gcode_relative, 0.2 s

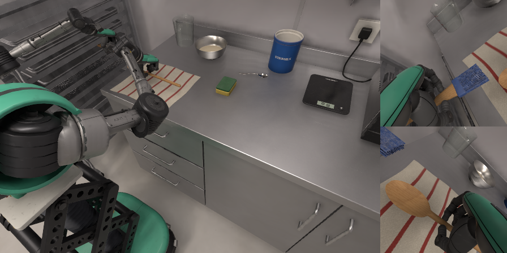R 572 45 307, 0 -1 -100, 100 2 0, 1, tips 18 34 107, 19 56 108, 6 44 65, -10 42 57, -22 41 52. L 592 271 362, 1 0 -100, -100 1 -1, 8, tips 18 -30 106, 18 -62 108, 6 -45 64, -10 -42 58, -21 -41 52. Base. Camera -8 -597 885, 53 40 -75, 54 -84 -7

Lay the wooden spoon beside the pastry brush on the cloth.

T1 G91 G1 X0.2 Y11.5 Z-24.0 A0.0 B0.0 C0.0 S0.0
T1 M100 (thumb) -1.0 -1.1 1.1
T1 M100 (index) 0.1 -1.0 -1.5
T2 G91 G1 X0.0 Y0.0 Z0.0 A0.0 B0.0 C0.0 S4.7
